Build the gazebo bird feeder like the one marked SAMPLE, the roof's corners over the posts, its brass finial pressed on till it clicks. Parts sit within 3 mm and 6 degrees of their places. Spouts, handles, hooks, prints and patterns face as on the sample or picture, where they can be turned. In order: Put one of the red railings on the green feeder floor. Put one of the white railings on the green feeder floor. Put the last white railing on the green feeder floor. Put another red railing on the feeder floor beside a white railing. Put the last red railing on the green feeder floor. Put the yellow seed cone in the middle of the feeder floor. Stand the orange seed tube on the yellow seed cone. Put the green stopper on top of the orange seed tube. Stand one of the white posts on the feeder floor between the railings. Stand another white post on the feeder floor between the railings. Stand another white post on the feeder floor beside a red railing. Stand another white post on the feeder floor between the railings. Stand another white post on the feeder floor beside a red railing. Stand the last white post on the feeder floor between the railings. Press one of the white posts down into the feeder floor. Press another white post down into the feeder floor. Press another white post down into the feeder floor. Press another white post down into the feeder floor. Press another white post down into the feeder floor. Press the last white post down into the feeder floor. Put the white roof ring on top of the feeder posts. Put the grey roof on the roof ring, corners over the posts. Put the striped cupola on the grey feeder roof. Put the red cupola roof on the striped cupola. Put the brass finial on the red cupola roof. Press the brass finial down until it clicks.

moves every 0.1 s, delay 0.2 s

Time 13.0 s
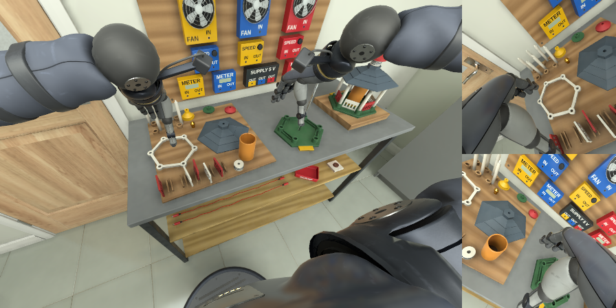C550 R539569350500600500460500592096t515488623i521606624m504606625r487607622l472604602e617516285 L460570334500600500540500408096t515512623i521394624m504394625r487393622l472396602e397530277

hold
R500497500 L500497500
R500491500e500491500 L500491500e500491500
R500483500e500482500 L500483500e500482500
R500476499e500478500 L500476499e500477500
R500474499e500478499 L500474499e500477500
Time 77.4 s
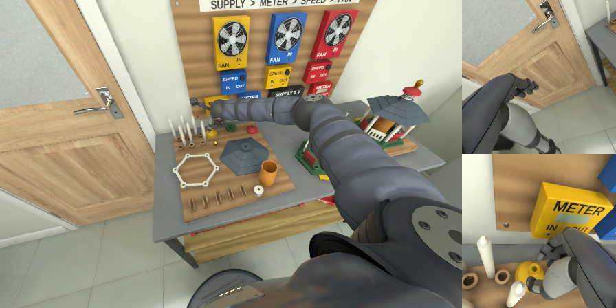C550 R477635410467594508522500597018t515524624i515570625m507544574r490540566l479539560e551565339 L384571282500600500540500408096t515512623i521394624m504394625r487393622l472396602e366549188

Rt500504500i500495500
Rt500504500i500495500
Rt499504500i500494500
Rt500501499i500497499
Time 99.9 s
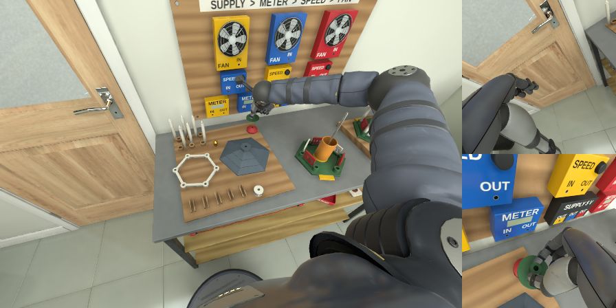C550 R526616407475595518558499582006t515531624i516559625m506544564r490541557l479541552e588545330 L383571282500600500539500408096t515512623i521394624m504394625r487393622l472396602e366549188

R544473480500494500500r500502499
R543473480499493500500
R543473480499493500500
R544473480500494500500
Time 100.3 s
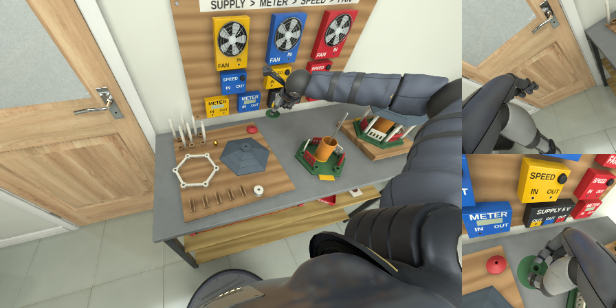C550 R547602397473595516549500587007t515531624i516559625m506545563r490542556l478542551e608544314 L383571282500600500540500408096t515512623i521394624m504394625r487393622l472396602e366549188

R544473480500494500500
R544474480500493500500
R545475480500493500500
R545476480500493500500
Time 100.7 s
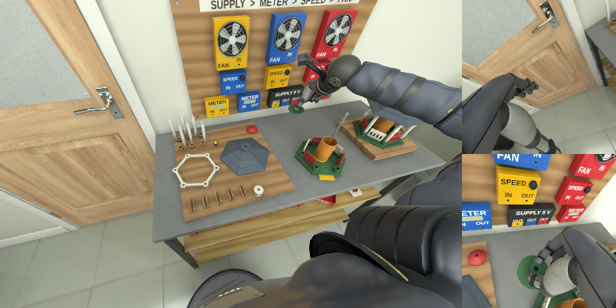C550 R566590388471595513540500592007t515531624i516559625m506545563r490543556l478542551e621551296 L383571282500600500539500408096t515512623i521394624m504394625r487393622l472396602e366549188

R545476479499493500500e508520473
R545478479499493499500e505519478
R540484481500493500500e504516479
R534492484500494500500e502514484
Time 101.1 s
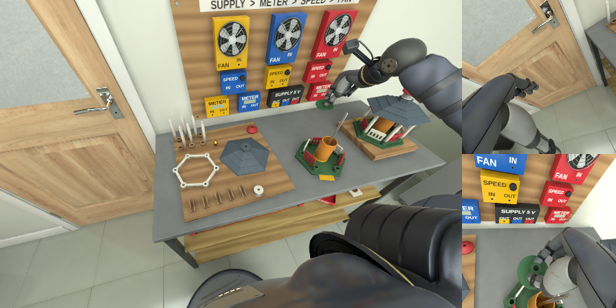C550 R583581380470595510532500595007t515531624i516559625m506545563r490543556l478542551e627559281 L383571282500600500539500408096t515512623i521394624m504394625r487393622l472396602e366549188

R522502490e501509489
R510510496500498499500
R503509499
hold
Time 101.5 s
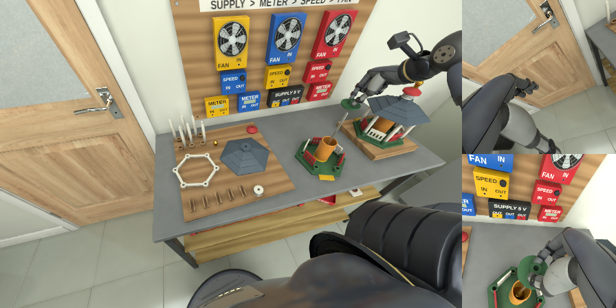C550 R600576372469595507523500597007t515531624i516559625m506545563r490543556l478542551e628566274 L383571282500600500539500408096t515512623i521394624m504394625r487393622l472396602e366549188

hold
hold
R500503501498500500500
R500506501497500500500
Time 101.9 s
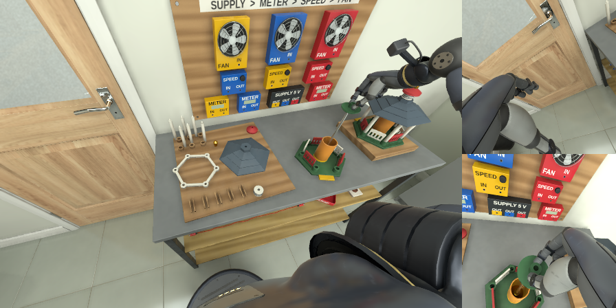C550 R601578371470595507522500598007t515531624i516559625m506545563r490543556l478542551e628566273 L383571282500600500539500408096t515512623i521394624m504394625r487393622l472396602e366549188

R500508501
R500508501499499500500
R500507500
R500506500
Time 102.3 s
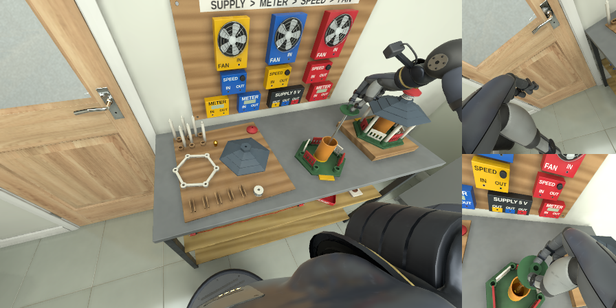C550 R601581371470595504521502598007t515531624i516559625m506545563r490543556l478542551e628565273 L383571282500600500540500408096t515512623i521394624m504394625r487393622l472396602e366549188

R500504500
hold
hold
R500510500
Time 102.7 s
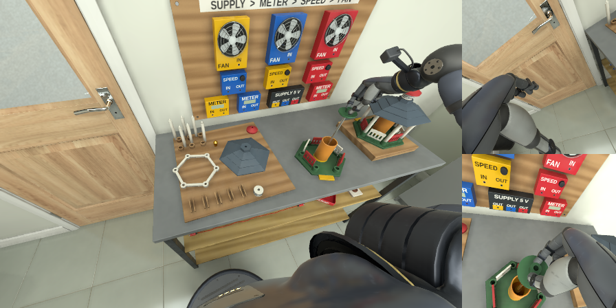C550 R601583372470595504521503598007t515531624i516559625m506545563r490543556l478542551e628566273 L383571282500600500540500408096t515512623i521394624m504394625r487393622l472396602e366549188

R500521500
R500535500e500508492
R500545500e500509490
R501549500500501501500e500506492
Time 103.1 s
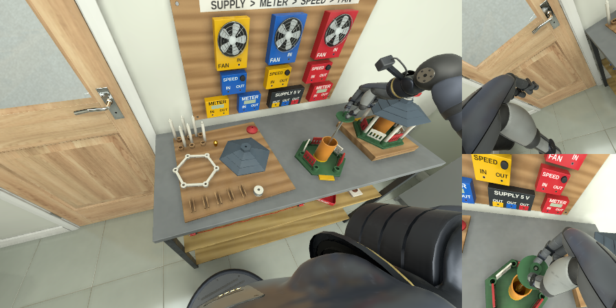C550 R601589372470595504521503598007t515530624i516559625m506545563r490543556l478542551e628566271 L383571282500600500540500408096t515512623i521394624m504394625r487393622l472396602e366549188

R501547499e500504493
R500538499500500500500e500503496
R500526500e500501499
R500517500e500501500
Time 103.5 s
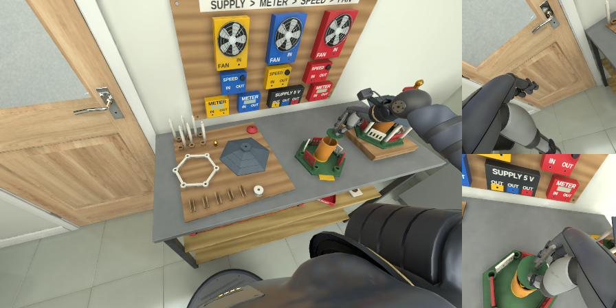C550 R601610371469595503521504598007t515530624i516559625m506545563r490543556l478542551e628569268 L383571282500600500539500408096t515512623i521394624m504394625r487393622l472396602e366549188

R500512500
hold
R500502499
hold
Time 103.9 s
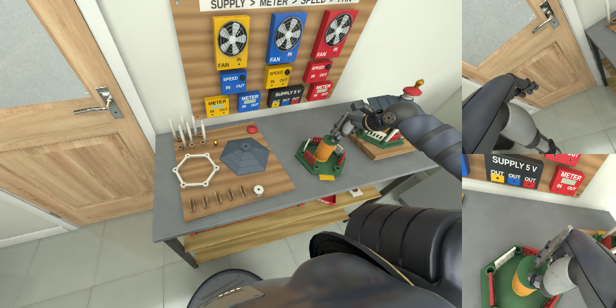C550 R601616372469595503521503598007t515530624i516559625m506545563r490543556l478542551e628569267 L383571282500600500540500408096t515512623i521394624m504394625r487393622l472396602e366549188

hold
R500502500t502513496
R500503500t502514496i502488496
R500507500i502487496
R500511500t501514496
R500513500
R501514499
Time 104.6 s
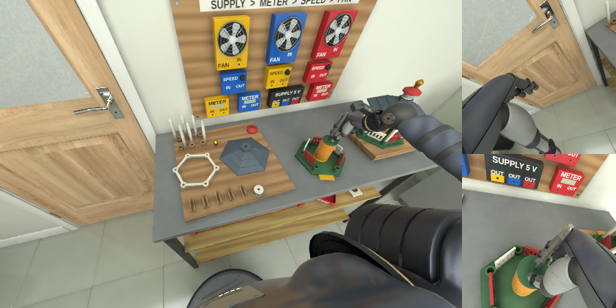C550 R601617372469595504521503598006t516531624i516559625m506545563r490543556l478542551e628569268 L383571282500600500539500408096t515512623i521394624m504394625r487393622l472396602e366549188

R501515499i502487495
hold
hold
R501508499t500512497i501489496
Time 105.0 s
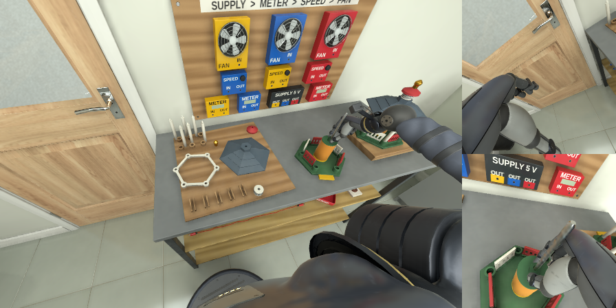C549 R601618373469595505521501598007t516530624i516558625m506545563r490543556l478542551e629569269 L384571282500600500540500408096t515512623i521394624m504394625r487393622l472396602e367549189

R501502499t500508498i501492498
R501501500t500503499i500497499
R500500499t501500500i500501500
Rt501499500i500503500
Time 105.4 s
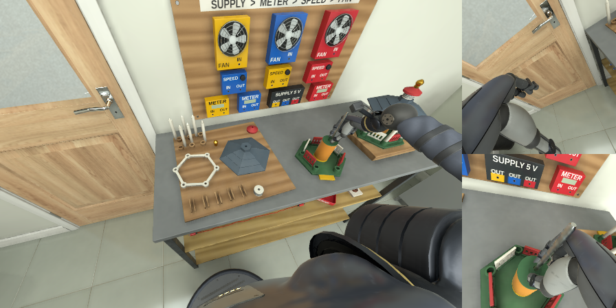C550 R601617372469595504521503598007t515530624i516559625m506545563r490543556l478542551e628568268 L384571282500600500540500408096t515512623i521394624m504394625r487393622l472396602e366549188

R500498499t500497500i500503500
R500489500t500496500i500504500
R500477501t500495500i500508500m500498503r500498503l501498502e499503501
R501462500t500498500m500499504r500499503l501498505
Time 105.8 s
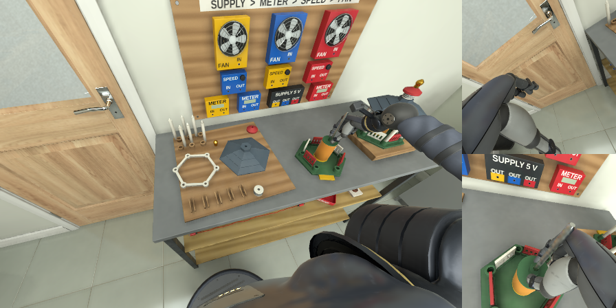C550 R601617371469595503521503598012t516527624i516562625m506545563r490543556l478542551e628568267 L383571282500600500540500408096t515512623i521394624m504394625r487393622l472396602e366549188

R502451500i499505500m500499507r500498506l500499504
R503447499m500499507r500499504l500499502
R505447499m500500503l500500502e499496511
R510455498m500500502r500500502
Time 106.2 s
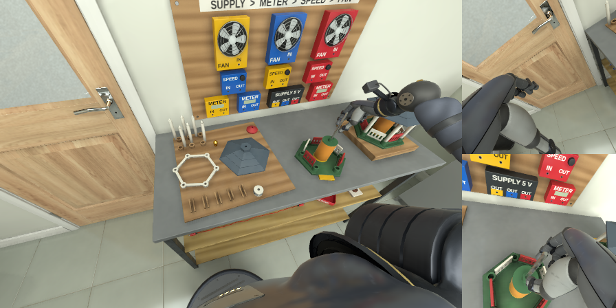C550 R601599372469595504521503598017t516524624i515570625m506543569r490541561l478540555e628568268 L383571282500600500540500408096t515512623i521394624m504394625r487393622l472396602e366549188

R512466498m500500502r500500502l500500502
R503481498500498499500t499500500m500500502r500500502
R488493500500496499500m500500502r500500502l501500502
R469502503500495499500m500501502
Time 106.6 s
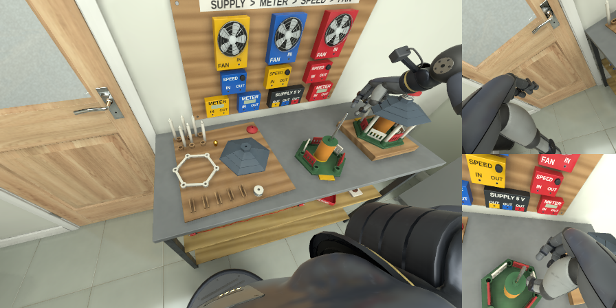C550 R605583371469595503521503598017t516524624i515570625m506543572r490541563l478540557e628566271 L383571282500600500539500408096t515512623i521394624m504394625r487393622l472396602e366549188

R455506505500494498500r500500501
R447508506500493498500l500500501
R445508506500493499500t500502500i500497500
R446509506500493499500t500504500m500500499
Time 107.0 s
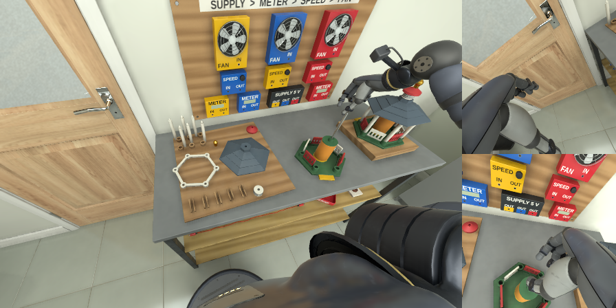C550 R594582372471596501514503599018t515524624i515570625m506543574r490541565l479539559e628563275 L383571282500600500540500408096t515512623i521394624m504394625r487393622l472396602e366549188

R446509506500493498500t500502500m499500500
R446509506500493499500t500503499i500497499m500500499
R446509507501494499500t500499500i500499500m500500501
R446509507501494499500
